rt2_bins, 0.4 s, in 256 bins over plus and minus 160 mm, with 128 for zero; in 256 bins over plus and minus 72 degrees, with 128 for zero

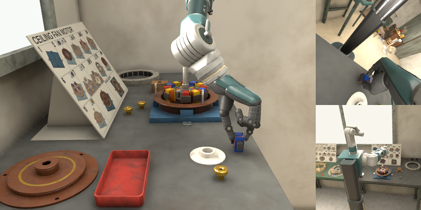R 348 92 41, 2 17 -98, -100 9 0, 6, tips 15 31 124, 16 60 125, 7 44 74, -10 40 65, -21 39 59. Base. Camera 488 688 332, 6 -94 -34, -100 -5 -4

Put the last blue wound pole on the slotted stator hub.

0 146 101 144 128 126 171 255 129 138 122 130 118 122 128 128 126 128 128 126 129 128 126 128 128 128
